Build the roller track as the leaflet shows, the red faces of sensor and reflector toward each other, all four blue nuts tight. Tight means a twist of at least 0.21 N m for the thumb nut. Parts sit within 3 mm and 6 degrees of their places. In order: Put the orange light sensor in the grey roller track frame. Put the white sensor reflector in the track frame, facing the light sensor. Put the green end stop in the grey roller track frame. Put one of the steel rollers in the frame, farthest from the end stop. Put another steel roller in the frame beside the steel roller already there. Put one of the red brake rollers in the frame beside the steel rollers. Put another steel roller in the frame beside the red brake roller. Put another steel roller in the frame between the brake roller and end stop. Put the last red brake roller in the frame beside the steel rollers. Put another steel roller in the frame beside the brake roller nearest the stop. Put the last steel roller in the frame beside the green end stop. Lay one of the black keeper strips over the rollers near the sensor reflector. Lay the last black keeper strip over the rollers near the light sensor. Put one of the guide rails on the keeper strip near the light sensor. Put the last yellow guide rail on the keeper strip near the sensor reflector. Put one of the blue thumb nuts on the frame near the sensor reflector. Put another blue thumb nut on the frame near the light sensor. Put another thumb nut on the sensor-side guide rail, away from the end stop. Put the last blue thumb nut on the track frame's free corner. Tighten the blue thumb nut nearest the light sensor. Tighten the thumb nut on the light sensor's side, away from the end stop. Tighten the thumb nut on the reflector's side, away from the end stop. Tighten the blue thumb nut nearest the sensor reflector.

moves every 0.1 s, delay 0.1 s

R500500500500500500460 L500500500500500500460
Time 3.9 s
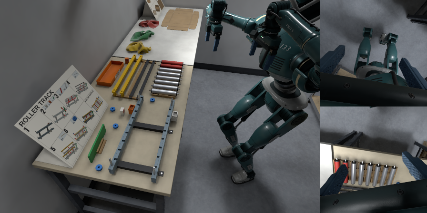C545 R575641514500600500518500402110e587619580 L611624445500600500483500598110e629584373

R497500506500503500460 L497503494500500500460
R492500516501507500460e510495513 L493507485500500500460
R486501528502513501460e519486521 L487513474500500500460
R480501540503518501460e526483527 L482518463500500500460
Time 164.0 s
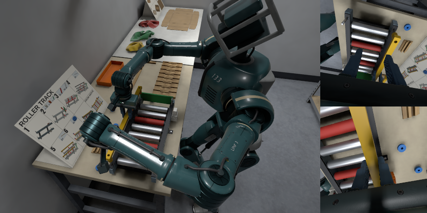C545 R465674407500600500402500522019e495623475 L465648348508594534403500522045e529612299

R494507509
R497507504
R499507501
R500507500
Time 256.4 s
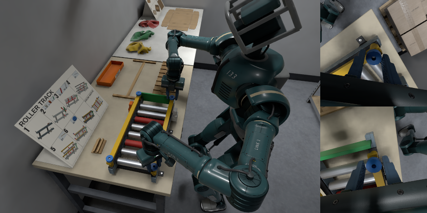C545 R519683449500600499597500476030e524635524 L494683350500600500414500450029e551620300

R500500500500504500500 L500500500500504500500
R500500500500525500500 L500500500500524500500
R500500500500547500500 L500500500500546500500
R500500500500558500500e500499499 L500500500500558500490e499499501
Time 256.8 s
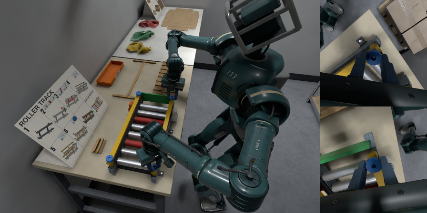C545 R519683449500600499592500462028e524635524 L494683350500600500407500463027e551620300

R499500500500559500500 L500500500500560500500
R499500500500559501500 L500500500500559500500
R499500500500559501500 L500500500500559499500e500499500
R499500501500559501500 L499500500500559499500
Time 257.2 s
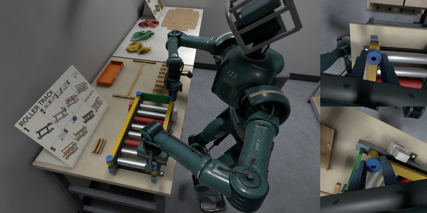C545 R519683449500600499530499405028e524635524 L494683350500600500412500547027e551620300

R499500501500560501500 L499500500500559499500
R499500501500560500500 L499500500500560499500
R499500501500559500500e500499500 L499500500500560499500e498499501
R499500502501560501500 L499500500500560499500
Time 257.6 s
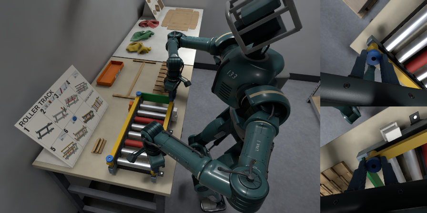C545 R519683449501600499437500423028e524637524 L495683350500600500491500600027e551620300

R499500502501560501500 L499500501500559499500
R500500502501560501500 L499500501500560499500
R500500502500560501500 L499500501501560500500e499499501
R500500502500560501500 L499500501501560500500
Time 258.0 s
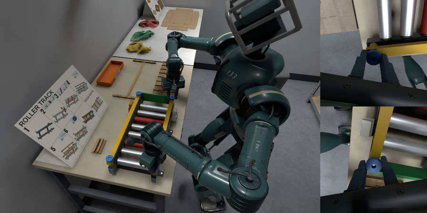C545 R519683449500600499400500501028e524638524 L494683349500600500572500569027e551621300

R500500502501559500500 L499500502501559500500
R501500502501559500500 L499500502501559499500
R501500502501559501500e500500501 L499500502501559499500e498499501
R501500502501560500500 L500500502501560499500
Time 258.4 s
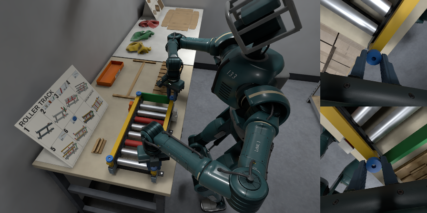C545 R518683449500600499437501577028e524639524 L494684349500600500599500489027e551621300

R501500502501560500500 L500500502501561499500
R502500502501560500500 L500500502501560499500e500499500
R502500501501560500500 L500500502501560499500
R502500501501560500500 L500500502501560499500
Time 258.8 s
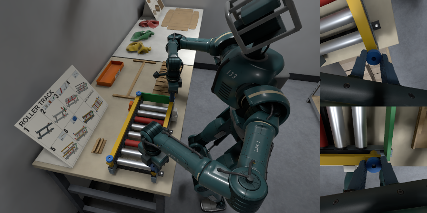C545 R518683449500600499521501598028e524640523 L494684349500600500554500416027e551621300

R502500501500560500500 L501500501501560499500
R502500500500559500500e500500500 L501500501500559499500e499499500
R501500500500555500500 L501500501500555499500
R501500500500535500500 L501500501501535499500
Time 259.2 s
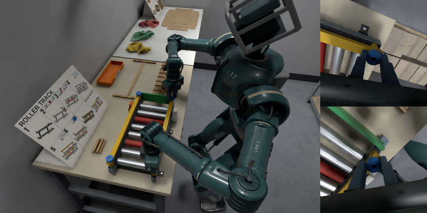C545 R518683449500600499589500546028e524641523 L494684350500600500469500405027e551621300

L501500501500513499500
R501500500500502500500
hold
hold
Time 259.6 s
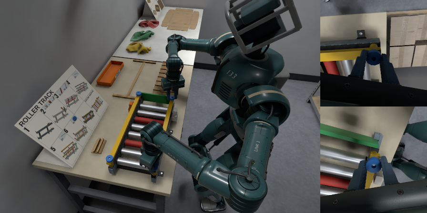C545 R519683449500600499596500527028e524641523 L494684350500600500450500413027e551622300

R501500500500500500514 L501500500500499500515
R501500500500500500508 L501500500500499500510
hold
hold
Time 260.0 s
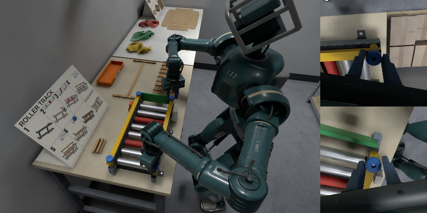C545 R519683449500600499596500527036e524641523 L494684350500600500450500413037e551622300

R500500500500496500500 L499500500500496499500
R500500500500476500500 L499500500500477500500
R499500500500455500500 L500500500500455500500e499498501
R499500500500445500500 L500500500500444500500
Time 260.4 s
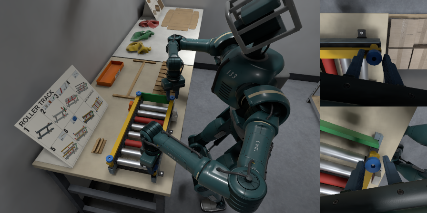C545 R519683449500600499591500540036e524641523 L494684350500600500463500407037e551622300

R500500500500443499500 L500499500500443501500
R500500500500442499500 L500500500500443500500
R500500500500443500500 L500500500500444500500e499497501
R499500500500443500500 L500500500499443500500
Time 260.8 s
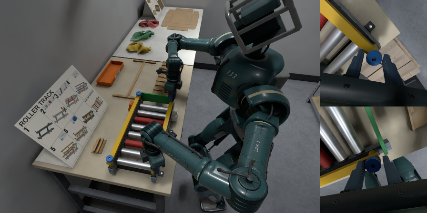C545 R519683449501600500521500598036e524640523 L494684350500600501553500415037e551621300

R500500500500443500500 L500500500499442500500
R500500500500443499500 L500500500500443500500
R500500500500443499500 L500500500500443500500e499498501
R500500500500443500500 L500500500499443500500
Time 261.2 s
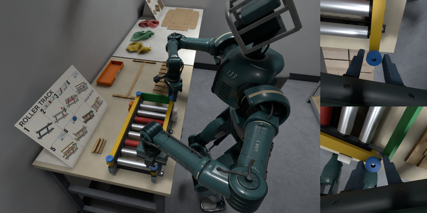C545 R519683449500600500449500586036e524639523 L494684350500600500597500475037e551622300

R500500500500443500500 L500500500499443500500
R500500500500443499500 L500500500500443501500
R500500500500443499500 L500500500500443501500e501497500
R500500500499443499500e500494501 L500500500500443500500
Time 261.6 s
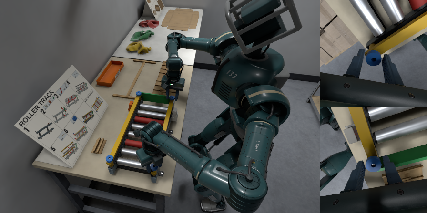C545 R519683449500600500402500518036e524638523 L494684350500600500583500556037e551621300

R500500501499443499500 L500500501500443500500
R500499500500443500500 L500500500500442500500
R500499500500443500500 L500500500500443500500
R500500500500442500500 L500500500500443500500e500497500
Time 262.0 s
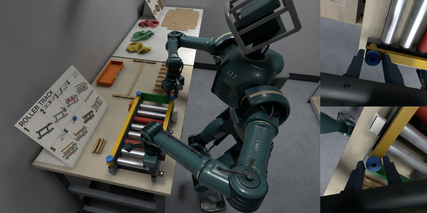C545 R519683449500600500429500430036e524636524 L494683350500600500501500600037e551621300

R500501500500443499500 L500500500500443500500
R500500500500443499500 L500500500499442500500
R500500500500443499500 L500501499499443500500
R500500500500443500500 L500500500500444500500e502498499
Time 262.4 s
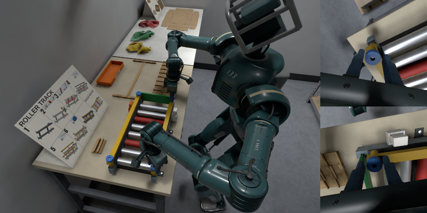C545 R519683449501600500505500400036e524635524 L494684350500600500426500567037e551620301

R500500500500442500500 L500500500500443501500
R500500500500443500500 L500499500500442500500
R499500500500447500483 L501500500500447500483e499498501
R500500500500466500500 L500500500500466500500
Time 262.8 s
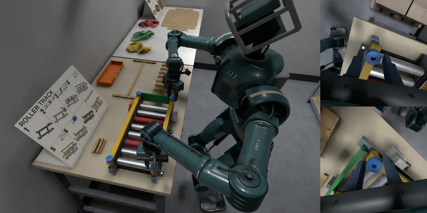C545 R519683449500600499572500430036e524635524 L494684350500600500400500499037e551620301

hold
L500500500500498500500
R499500501501504500500 L500500500500504500500
R499500501501524500500 L500500500500524500500
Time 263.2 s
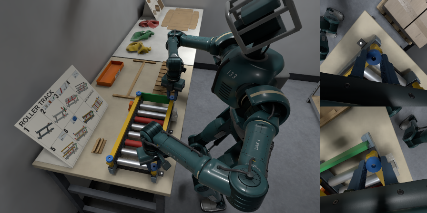C545 R519683449500600499589499455029e524635524 L494684350500600500405500469027e551619301

R499500501500545500500 L500500500500545500490
R499500501500556501500 L500500500500555500500
R499500501501558501500e500499500 L500500500500557500500e501500500
R499500501500558501500 L499500500501557500500
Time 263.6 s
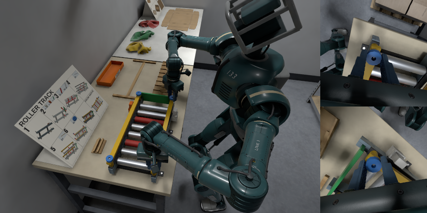C545 R519683449500600499553499415028e524636524 L494684350500600500403500524027e551620300

R499500501500559501500 L499500500501557500500
R499500501501558500500 L499500500501557500500e499499501
R499500501501558500500 L499500500500557500500
R499500501501559501500 L499500501500557500500
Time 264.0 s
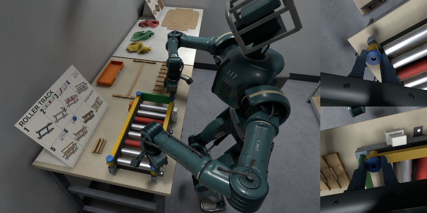C545 R519683449500600499471499404028e524636524 L495684350500600500455500589027e551620300

R499500501501559501500 L499500501501557499500
R499500502500559501500 L499500501501558499500e500499500
R500500502500557501500e501500502 L499500501500557500500
R500500502500558500500 L499500501500557500500
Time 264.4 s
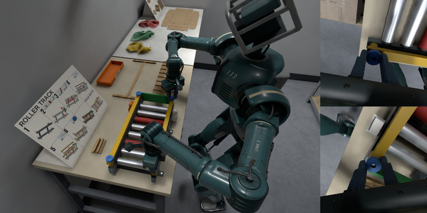C545 R519683449500600499405500469028e524638524 L495684349500600500547500588027e551620300

R500500502501558500500 L499500501501557500500
R500500502501558501500 L499500501501557500500
R500500502501558501500 L499500502501558499500e498501501
R500500502501558501500 L499500502501558499500
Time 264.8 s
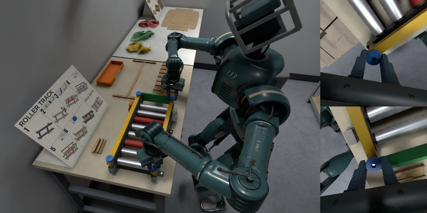C545 R519683449500600499414501551028e524639524 L494684349500600500597500523027e551621300

R500500502501557500500 L500500502501557499500
R500500501501557500500e500500500 L500500502501557499500e499498502
R500500501501557501500 L500500502501557499500
R500500501501557501500 L500500502501557499500
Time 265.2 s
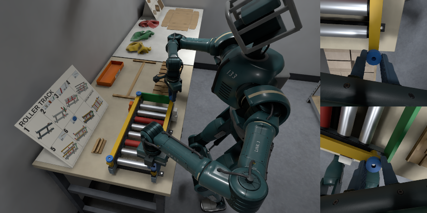C545 R519683449501600499482501598028e524639524 L494684349500600500582500442027e551621300

R500500501501558500500 L500500502500557499500
R500500501501558500500 L500500502500557499500e498500501
R500500501501557500500 L500500501500557499500
R500500501500556500500 L501500501500557499500
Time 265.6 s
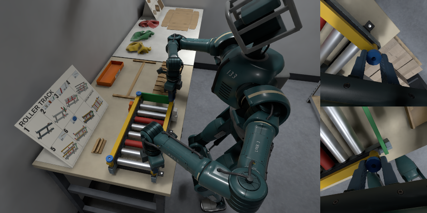C545 R519683449500600499554500584028e524641523 L494684350500600500521500402027e551622300

R500500501500554500500 L501500501500554499500e499499501
R500500501501534500500e499499500 L501500501500534499500
R500500501501512500500 L500500501500512499500
hold
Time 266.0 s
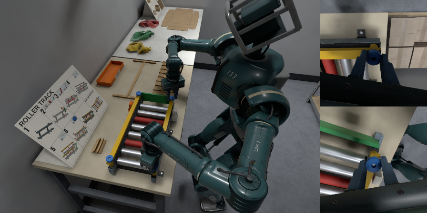C545 R519683449500600499596500529028e524642523 L494684350499600500452500412027e551621300

hold
R500500501500500500514 L500500500500500499514
R500500501500500500508 L501500500500500499510
hold
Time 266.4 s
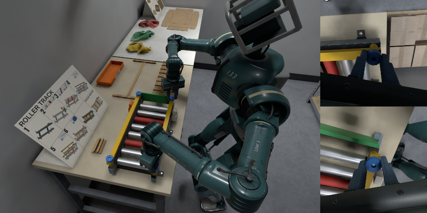C545 R519683449500600499596500527035e524641523 L494684350500600500450500413032e551621300

L500500500
R500500499500496500500 L500500500500496500500
R500500499500476500500 L500500500500477500500
R500500500500455500500 L500500500500455500500
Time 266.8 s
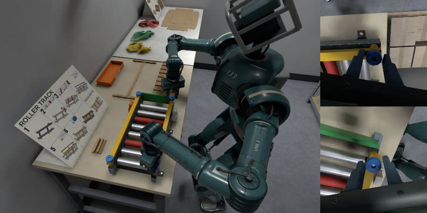C545 R519683449500600499594500533036e524641523 L494684350500600500456500410037e551622300

R500500500500445500500 L500500500500445500500
R500500500500444499500 L500500500499444501500e499497501
R500500500500443499500 L500500500499442501500
R500500500500443500500 L499500500500442500500
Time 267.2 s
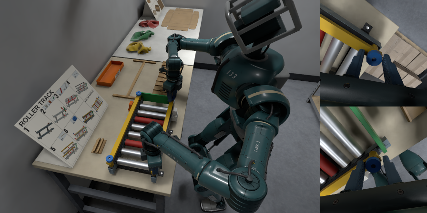C545 R519683449500600500551500586036e524640523 L494684350500600500524500403037e551622300

R500500500500443500500 L500500500500443500500
R500500500500442500500 L500500500500443500500e499498501
R500500500500443499500 L500500500500443500500
R500500500500442499500 L500500500499442500500
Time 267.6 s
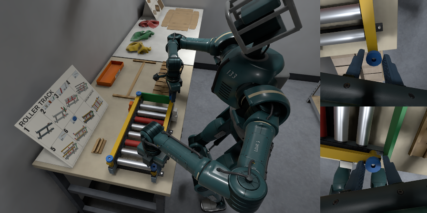C545 R519683449500600500469500595036e524639523 L494684350500600500589500454037e551621300

R500500500500442499500 L500500500499442500500e500498500
R500500500500443500500 L500500500500443500500
R500500500499443500500 L500500500500443500500
R500500500500443499500 L500500500500443500500
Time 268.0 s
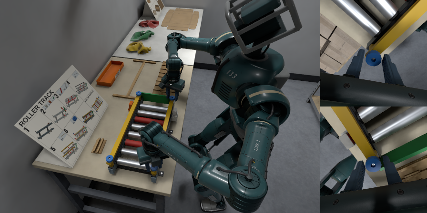C545 R519683449500600500404500529036e524638524 L494684350500600500588500547037e551621300

R500500500500443499500 L500500500499443500500e499497501
R499500500500443499500 L500500500499443500500
R500500500500443500500e500495502 L500499500500443501500
R500500500500442500500 L500500500500442500500
